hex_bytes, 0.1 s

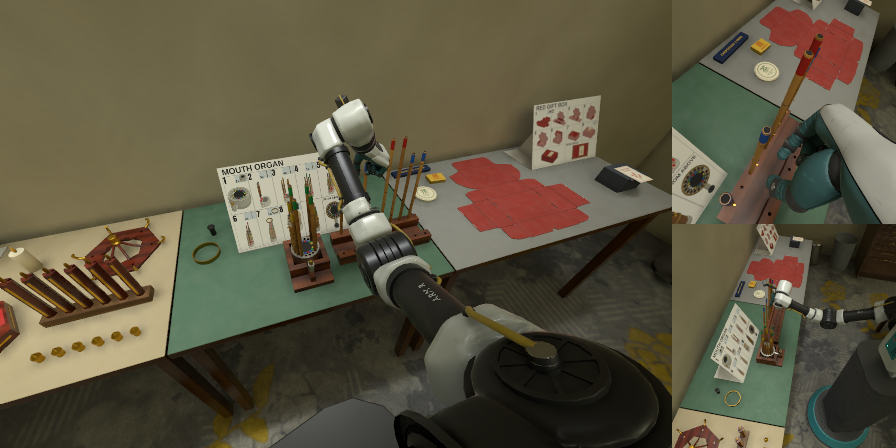R 78 445 671, -25 94 23, 91 15 39, 9, tips 15 29 124, 15 64 126, 6 43 74, -10 40 66, -21 39 59. Base. Head -32 44. Camera 762, 0 70 72, 100 0 0

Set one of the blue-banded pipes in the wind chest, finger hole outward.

86482578E75E7F68EEE6C800800800800800800800800800800800800800800800800800800800800
